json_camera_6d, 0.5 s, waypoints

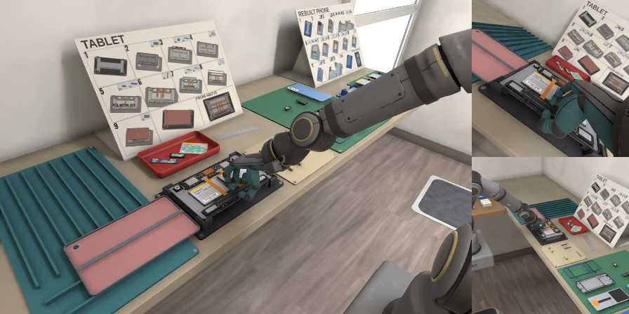R 1 80 644, -27 89 36, -71 -43 55, 7, tips 16 26 89, 15 53 90, 5 38 53. Base. Camera 1303, 4 -82 -57
{"arm": {"position": [0.001, 0.080, 0.644], "rotation": [-0.652, 0.108, -0.751, -0.710, -0.434, 0.555], "gripper": 0.007, "thumb": [0.016, 0.026, 0.089], "index": [0.015, 0.053, 0.090], "middle": [0.005, 0.038, 0.053]}, "base": [0.000, 0.000, 0.000]}

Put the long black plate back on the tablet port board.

{"arm": {"position": [0.001, 0.078, 0.641], "rotation": [-0.653, 0.106, -0.750, -0.711, -0.427, 0.559], "gripper": 0.000, "thumb": [0.016, 0.038, 0.084], "index": [0.017, 0.041, 0.086], "middle": [0.005, 0.037, 0.053]}, "base": [0.000, 0.000, 0.000]}
